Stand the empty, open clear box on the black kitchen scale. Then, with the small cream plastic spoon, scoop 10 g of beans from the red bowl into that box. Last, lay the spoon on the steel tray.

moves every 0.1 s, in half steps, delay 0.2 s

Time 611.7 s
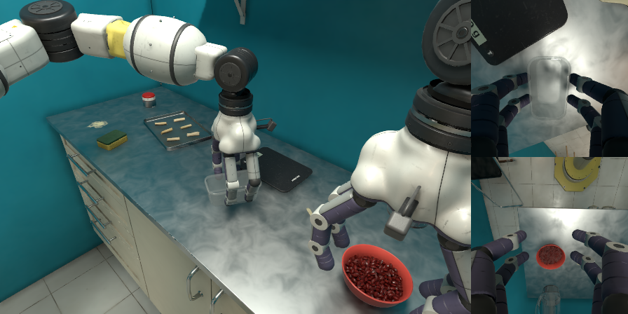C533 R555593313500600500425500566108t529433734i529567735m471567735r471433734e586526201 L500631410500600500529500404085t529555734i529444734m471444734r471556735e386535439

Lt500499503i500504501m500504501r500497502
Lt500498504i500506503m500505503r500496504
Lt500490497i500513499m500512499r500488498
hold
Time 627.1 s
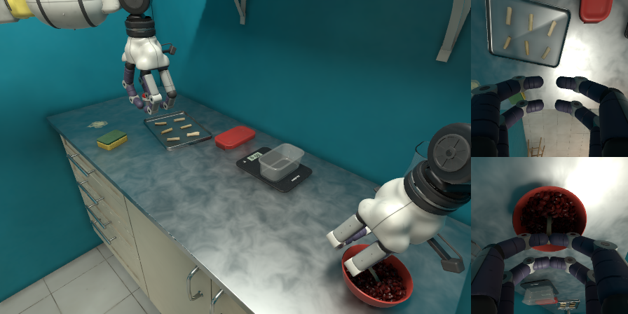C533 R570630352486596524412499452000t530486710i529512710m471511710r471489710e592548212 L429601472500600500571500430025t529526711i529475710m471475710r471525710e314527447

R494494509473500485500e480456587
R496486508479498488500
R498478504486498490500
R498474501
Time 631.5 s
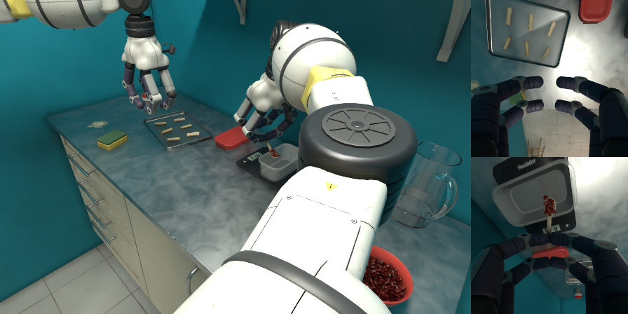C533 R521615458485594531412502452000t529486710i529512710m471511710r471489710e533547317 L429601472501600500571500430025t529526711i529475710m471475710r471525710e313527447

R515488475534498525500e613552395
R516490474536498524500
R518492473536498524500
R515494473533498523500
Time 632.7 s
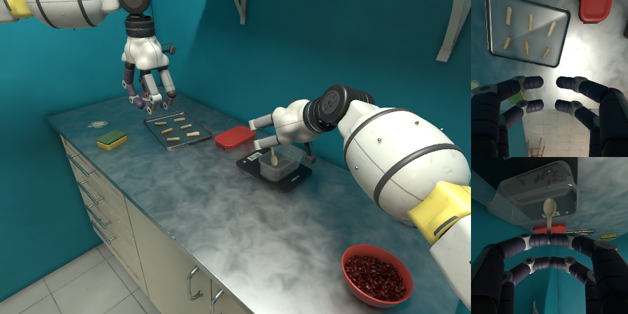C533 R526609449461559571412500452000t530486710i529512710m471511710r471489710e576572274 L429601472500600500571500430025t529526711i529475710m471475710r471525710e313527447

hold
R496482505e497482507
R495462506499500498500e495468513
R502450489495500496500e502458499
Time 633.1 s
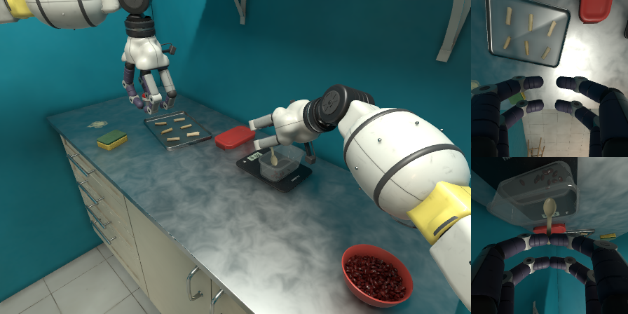C533 R526609449461559571412500452000t530486710i529512710m471511710r471489710e576572274 L429601472500600500571500430025t529526711i529475710m471475710r471525710e313527447

R514452464495500496500e514464478
R532470434496500498500e530478445
R541490411e539490419
R547506399497498499500
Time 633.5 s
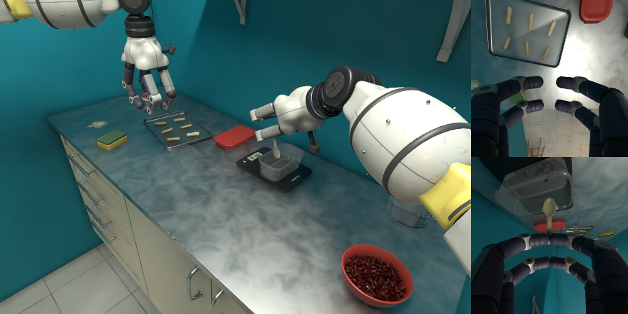C533 R527599445462561569412501452000t529486710i529512710m471511710r471489710e577565273 L428601472500600500571500430025t529526711i529475710m471475710r471525710e313527447

R545510400496498501500
R547504402496498501500
R545504400494496499500e527506413
R545506400e525502412
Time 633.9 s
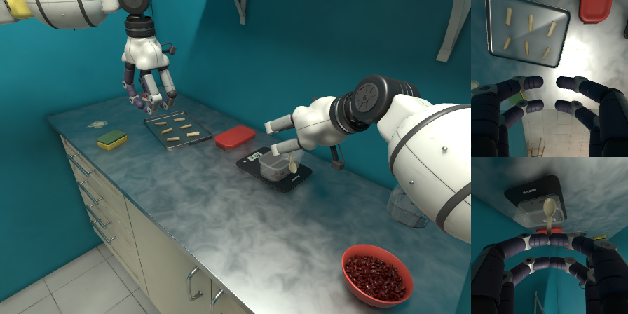C533 R537600424464563569412501453000t530486710i529512710m471511710r471489710e585565253 L429601472501600500571500430025t529526711i529475710m471475710r471525710e313527447

R546506400496496501500e521502410
R544508402494498502500e516506411
R545504403e512504412
R545504403494498499500e506502411
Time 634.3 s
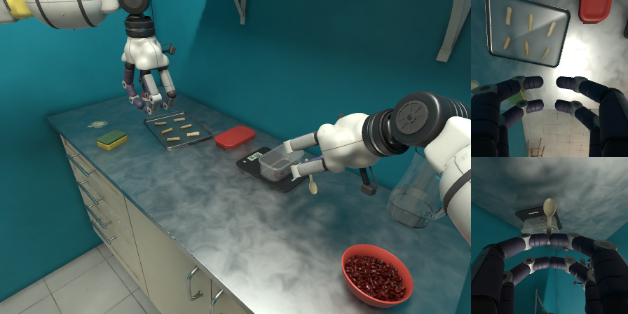C533 R547601403464564568412501452000t530486710i529512710m471511710r471489710e591565233 L429601472501600500571500430025t529526711i529475710m471475710r471525710e313527447

R545506400e505502412
R544506402494496499500e500506412
R547506402e497506412
R547506402496498501500e493502410
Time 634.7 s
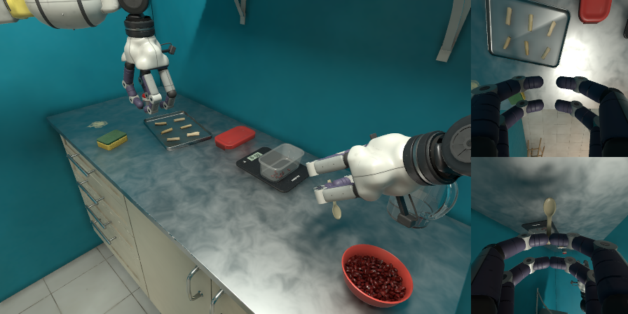C533 R556602382465565567412501453000t530486710i529512710m471511710r471489710e593566212 L429601472501600500571500430025t529526711i529475710m471475710r471525710e313527447

R545510403494498499500
R534524426
R522544451496498501500
R507562483
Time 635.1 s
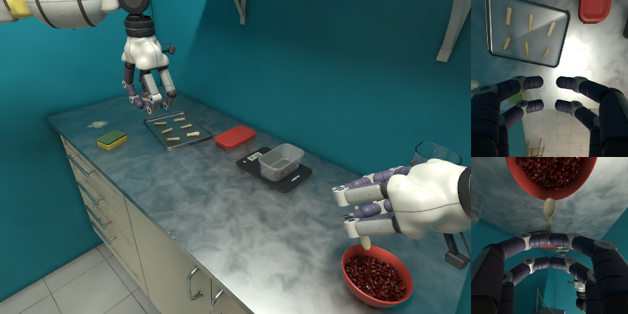C533 R566603361465567566412501452000t530486710i529512710m471511710r471489710e591567192 L429601472501600500571500430025t529526711i529475710m471475710r471525710e313527447

R499564503
R496556508494500499500e502506511
R498544501492500496500
R503532493491500494500
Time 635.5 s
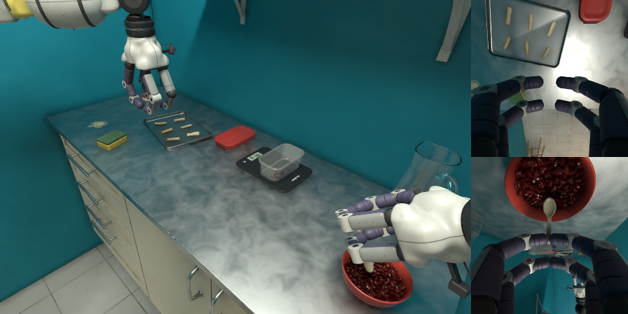C533 R567615358464568564413500452000t530486710i529512710m471511710r471489710e590572187 L429601472500600500571500430025t529526711i529475710m471475710r471525710e313527447

R503528491487500492500
R505526489482500491500
R506524491478500489500
R506520491475500485500
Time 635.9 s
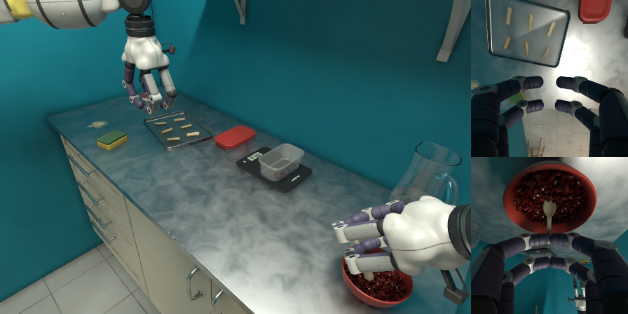C533 R567623356467574559413500451000t529486710i529512710m471511710r471489710e591571189 L429601472500600500571500429025t529526711i529475710m471475710r471525710e313527447

R506518491473500485500
R504516492471500483500
R502514496471500483500
R502510499470500482500e502460574
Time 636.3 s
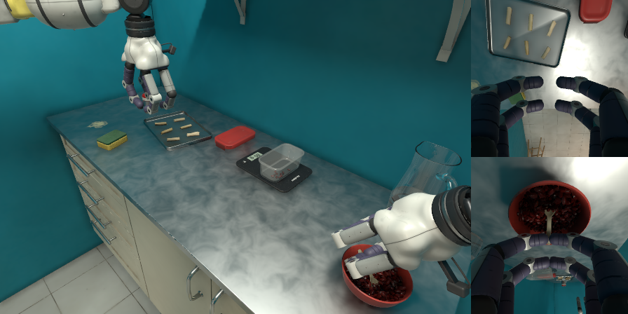C533 R569628354475586545413500452000t529486710i529512710m471511710r471489710e592567197 L429601472500600500571500430025t529526711i529475710m471475710r471525710e314527447

R499506503469500483500
R497504507469500483500
R496504508469500483500
R497500507471500483500
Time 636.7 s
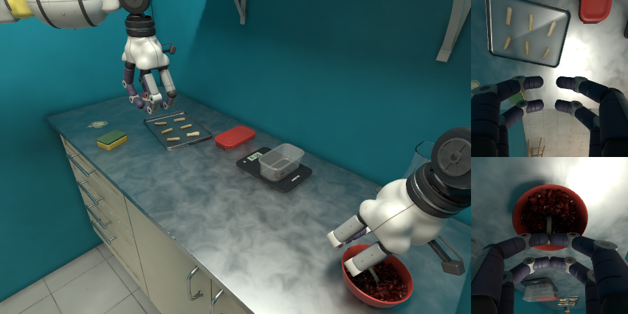C533 R570630353485595526412500452000t529486710i529512710m471511710r471489710e593560211 L429601472500600500571500430025t529526711i529475710m471475710r471525710e314527447

R495496506471500483500
R496490505475500485500
R497484507483500490500
R499478503491500494500
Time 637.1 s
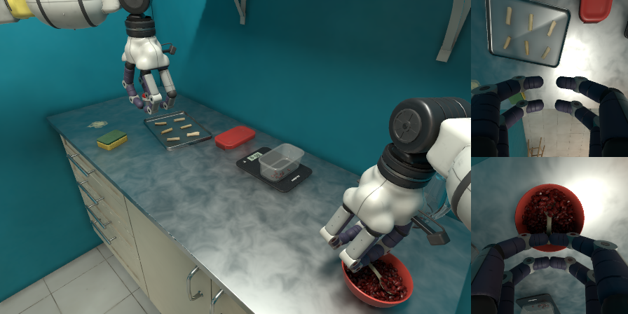C533 R570630353496600506412499452000t530486710i529512710m471511710r471489710e591554229 L429601472500600500571500430025t529526711i529475710m471475710r471525710e314527447

R500476500
R497484499e498486504
Re498488501
R500500500
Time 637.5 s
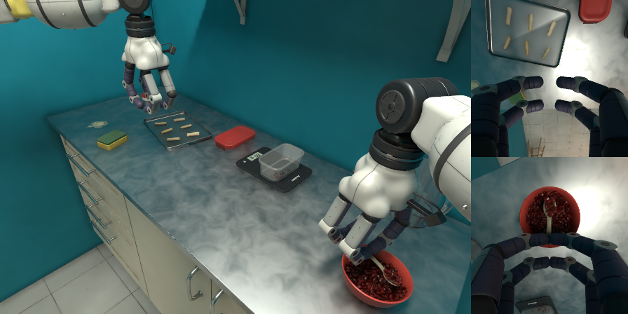C533 R570626353500600501412500452000t529486710i529512710m471511710r471489710e589550237 L429601472500600500571500430025t529526711i529475710m471475710r471525710e313527447

hold
hold
hold
hold
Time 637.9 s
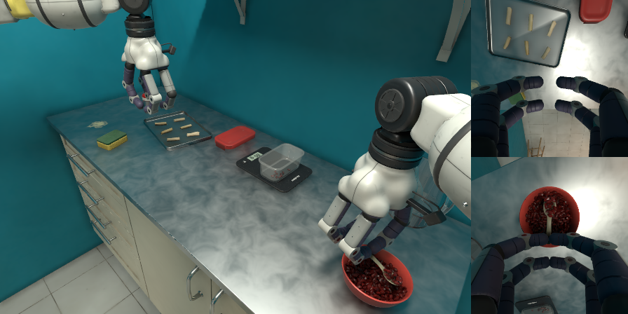C533 R569626353500600500412500452000t529486710i529512710m471511710r471489710e589549237 L429601472500600500571500430025t529526711i529475710m471475710r471525710e313527447

hold
R500494500508500504500
R501488502516500509500
R500484500522500511500
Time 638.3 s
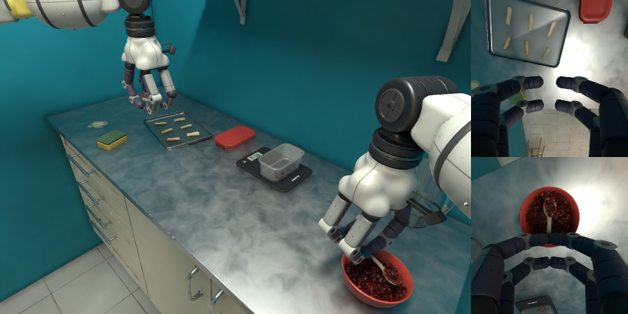C533 R569625353499600501412500452000t529486710i529512710m471511710r471489710e589549237 L429601472500600500571500430025t529526711i529475710m471475710r471525710e313527447

R500484500525500515500
R499484498527498515500
R501484497526500516500
R502486496523500516500
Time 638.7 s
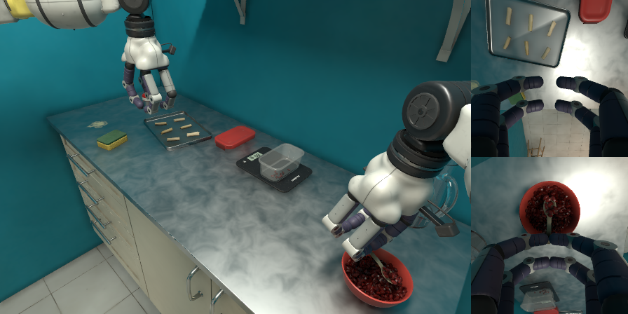C533 R569622354491598517412500452000t529486710i529512710m471511710r471489710e591552226 L429601472501600500571500430025t529526711i529475710m471475710r471525710e313527447

R503490498518500512500
R502496499512500506500
R500498500504500502500
R498504504493500497500
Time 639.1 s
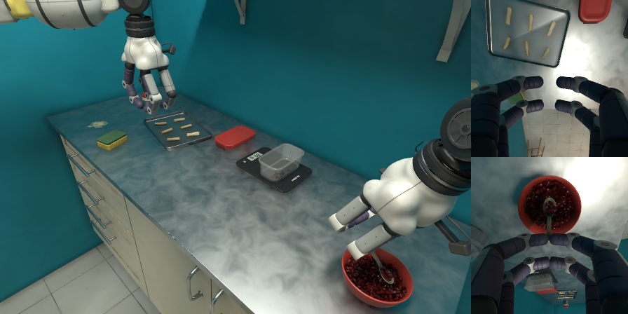C533 R569619354483594531412500452000t529486710i529512710m471511710r471489710e592557213 L429601472501600500571500430025t529526711i529475710m471475710r471525710e313527447

R496510508485500493500
R495516511478500489500e495474569
R494516509473500485500e491468582
R494516509471500483500e488468584
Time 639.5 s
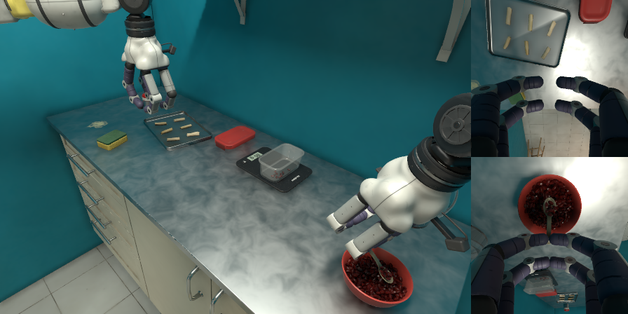C533 R569620355485595527413500452000t529486710i529512710m471511710r471489710e592557216 L429601472500600500571500430025t529526711i529475710m471475710r471525710e313527447

R496518508474500484500e485474583
R497516507478500486500e485476569
R498510504482500488500
R498504501490500492500
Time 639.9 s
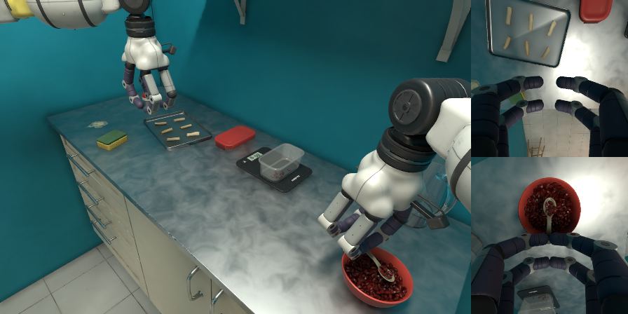C533 R568624356494599509412499452000t529486710i529512710m471511710r471489710e590551232 L429601472500600500571500430025t529526711i529475710m471475710r471525710e314527447

hold
R502500499499500498500
R500500500
hold
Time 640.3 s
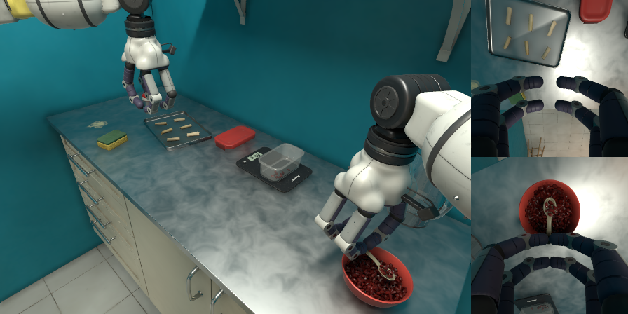C533 R568625356499600500412500452000t529486710i529512710m471511710r471489710e588549239 L429601472500600500571500430025t529526711i529475710m471475710r471525710e313527447

hold
R500498500511500505500
R501498502520500511500
R503498498525500515500
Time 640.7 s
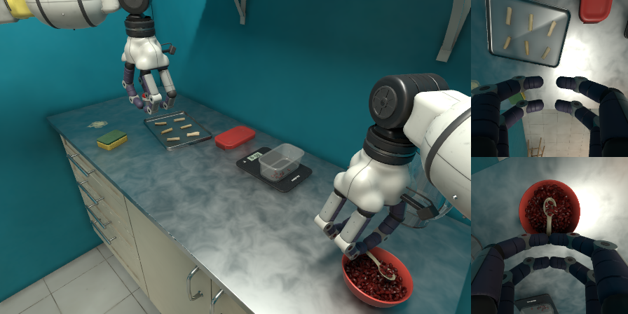C533 R568625356500600501413500452000t529486710i529512710m471511710r471489710e588549240 L429601472500600500571500430025t529526711i529475710m471475710r471525710e313527447

R503500498527500515500
R502502496529500517500
R503504493526500516500
R505512489521500512500
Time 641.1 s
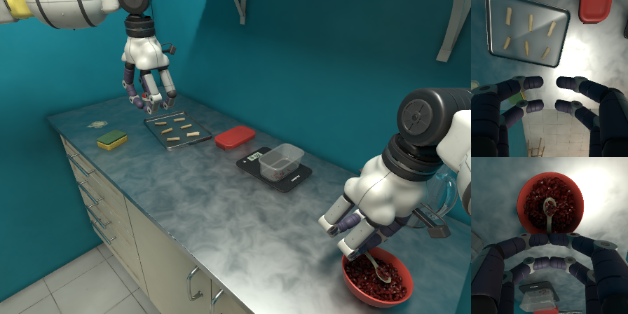C533 R568625357491598518413501452000t529486710i529512710m471511710r471489710e591554227 L429601472501600500571500430025t529526711i529475710m471475710r471525710e313527447

R506518488513500508500
R507518485501500502500
R508512487492500496500
R504508495482500491500e497474541
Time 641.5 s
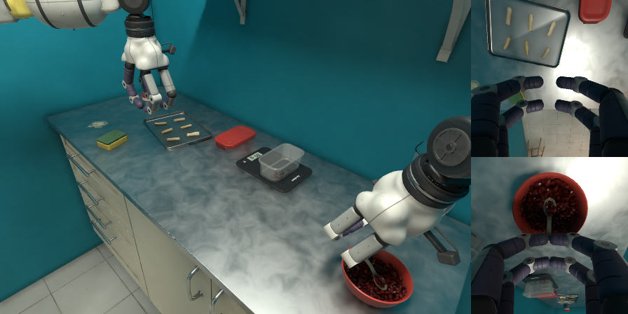C533 R569628355484594530413500452000t529486710i529512710m471511710r471489710e593561214 L429601472501600500571500430025t529526711i529475710m471475710r471525710e313527447

R498506501474500487500
R496504508470500484500
R496500508470500482500
R498492504474500484500
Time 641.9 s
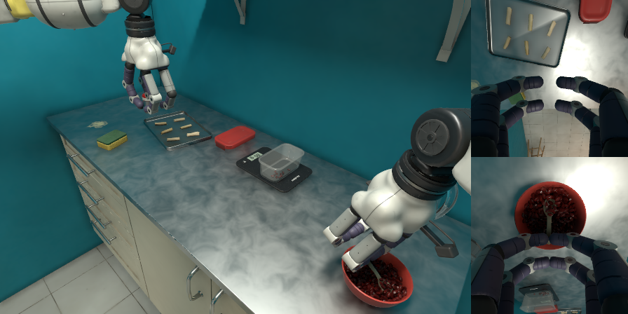C533 R569629353490598517413500451000t529486710i529512710m471511710r471489710e592557220 L429601472500600500571500430025t529526711i529475710m471475710r471525710e313527447

R498486501479500488500
R500478500
R500476500
R499484498499500498500
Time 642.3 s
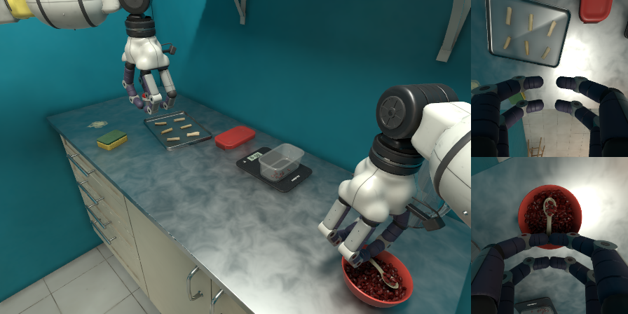C533 R570628353499600501413500452000t529486710i529512710m471511710r471489710e589551236 L429601472500600500571500430025t529526711i529475710m471475710r471525710e314527447

hold
hold
hold
hold
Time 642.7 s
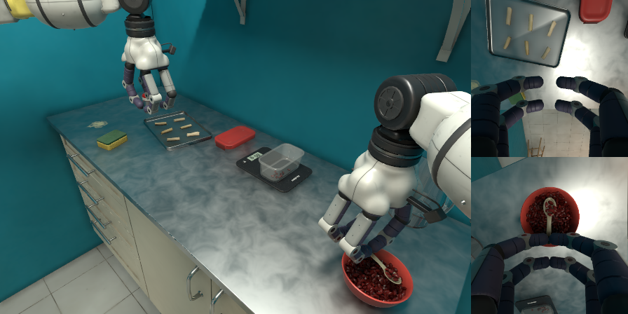C533 R569625353500600500413500452000t529486710i529512710m471511710r471489710e589549237 L429601472500600500571500430025t529526711i529475710m471475710r471525710e313527447

hold
R499500503509500506500
R498500504518500509500
R501500502524500513500e513520435
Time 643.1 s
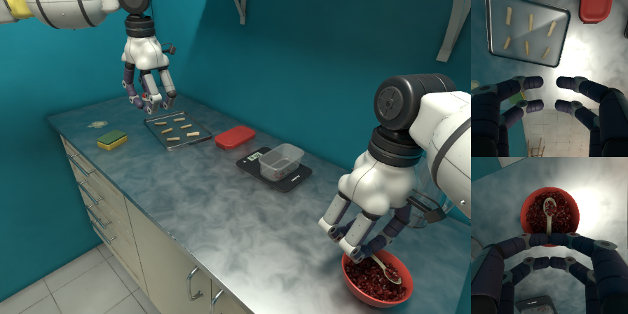C533 R569625354500600500413500451000t529486710i529512710m471511710r471489710e589549237 L429601472500600500571500430025t529526711i529475710m471475710r471525710e313527447

R499500503527500515500
R499500503530500518500
R498502501529500517500
R502508496525500515500
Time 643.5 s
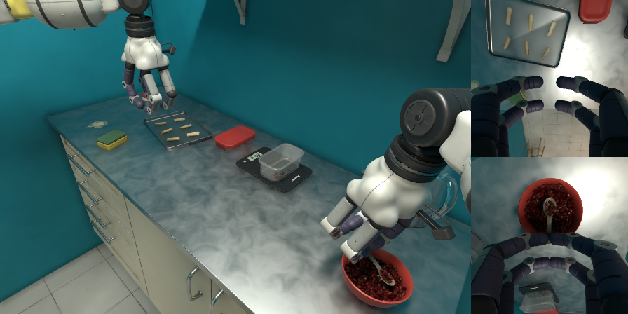C533 R569625355492599515413501451000t529486710i529512710m471511710r471489710e591554226 L429601472501600500571500429025t529526711i529475710m471475710r471525710e313527447

R504514495520500511500
R508518487512500506500
R509516482
R507510485493500497500
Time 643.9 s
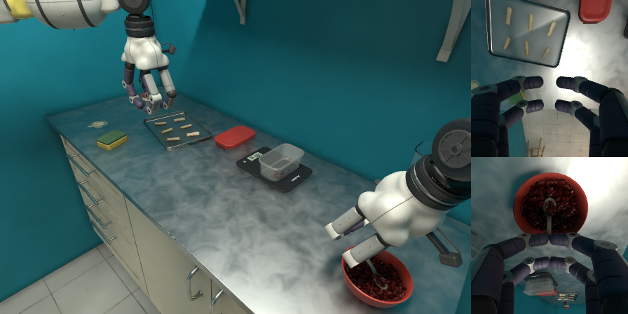C533 R569627355483593532413501451000t529486710i529512710m471511710r471489710e593561212 L429601472501600500571500430025t529526711i529475710m471475710r471525710e313527447

R504506492483500493500
R499504503475500488500e497464566
R497504507471500483500
R496502508470500482500
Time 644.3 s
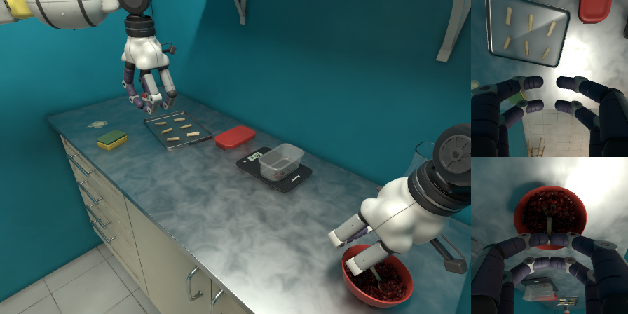C533 R570629352485595526413500452000t530486710i529512710m471511710r471489710e593561212 L429601472500600500571500430025t529526711i529475710m471475710r471525710e313527447

R494500509471500483500
R497492509475500485500
R496486508480500489500
R498478504488500494500
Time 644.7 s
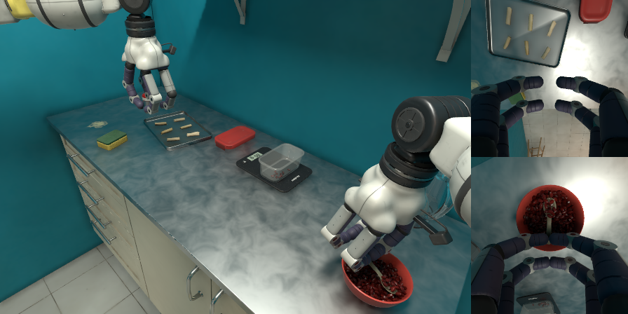C533 R570630353495599509413500452000t529486710i529512710m471511710r471489710e591554228 L429601472500600500571500430025t529526711i529475710m471475710r471525710e314527447

R500476500
R501484497
hold
hold
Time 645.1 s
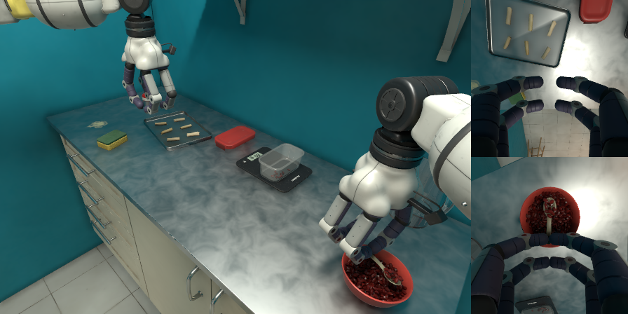C533 R570625353499600500412500452000t530486710i529512710m471511710r471489710e589550237 L429601472500600500571500430025t529526711i529475710m471475710r471525710e314527447

hold
hold
hold
R495490513
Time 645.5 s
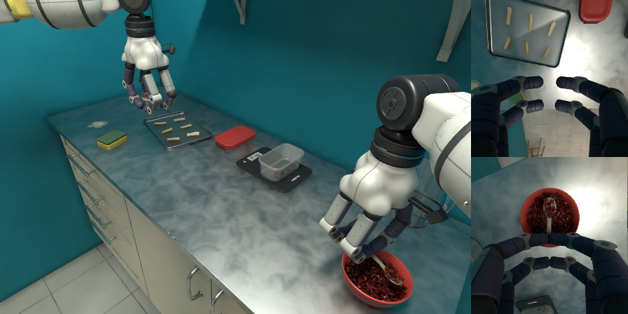C533 R570625353500600500412500452000t529486710i529512710m471511710r471489710e589550237 L429601472500600500571500430025t529526711i529475710m471475710r471525710e313527447

R489480527
R481474542
R474476554e483480556
R467484569e477484572
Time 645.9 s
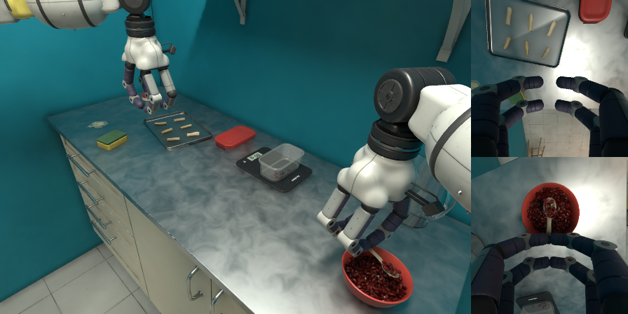C533 R568622357499600500412499452000t529486710i529512710m471511710r471489710e588549239 L429601472500600500571500430025t529526711i529475710m471475710r471525710e314527447

R460492583e471488581
R458502590e465494587
R459502589e463496584
R458500590e459498584
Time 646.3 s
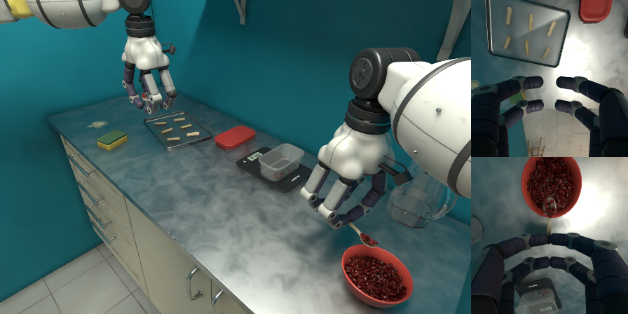C533 R561619372499600499412498452000t529486710i529512710m471511710r471489710e583546255 L429601472500600500571500430025t529526711i529475710m471475710r471525710e314527447

R456498591e455496582
R459500589
R460500591
R459502592
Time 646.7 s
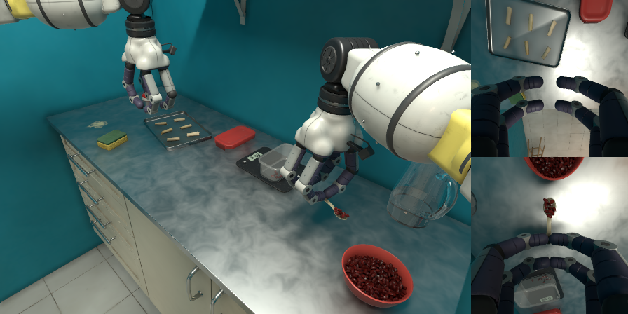C533 R553619389498600498412498452000t529486710i529512710m471511710r471489710e573545275 L429601472500600500571500430025t529526711i529475710m471475710r471525710e314527447

R458500590e439496576
R458500590e433496575
R459500592e426498576
R459502592e419502576
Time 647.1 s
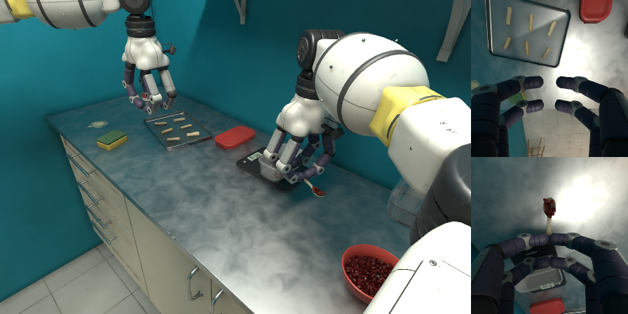C533 R543619411498600498412497452000t529486710i529512710m471511710r471489710e560546294 L429601472500600500571500430025t529526711i529475710m471475710r471525710e314527447

R460502591e410500574
R461500585
R465500580505500494500
R464498578512500492500
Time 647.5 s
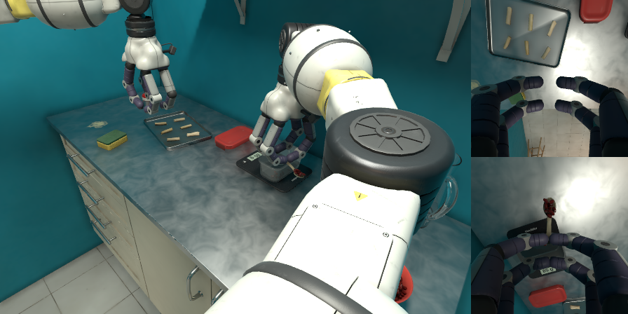C533 R535619428497600498413497452000t529486710i529512710m471511710r471489710e540546312 L429601472500600500571500430025t529526711i529475710m471475710r471525710e314527447

R460494583518498490500
R461488581525496490500
R461486578527496493500
R478488559523500501500
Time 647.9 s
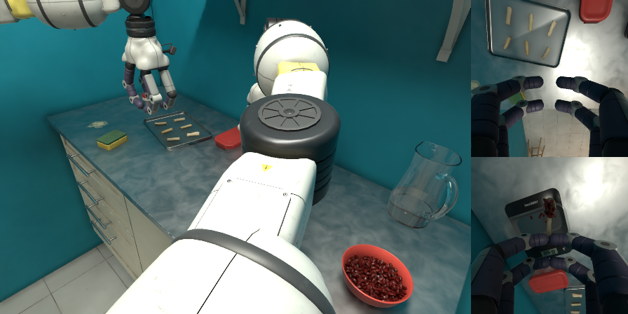C533 R527619445499600503413500451000t529486710i529512710m471511710r471489710e517548326 L429601472500600500571500430025t529526711i529475710m471475710r471525710e314527448

R493492536519502514500
R506494515519502521500e586506462
R516494499521502524500e623510442
R515490490524500525500
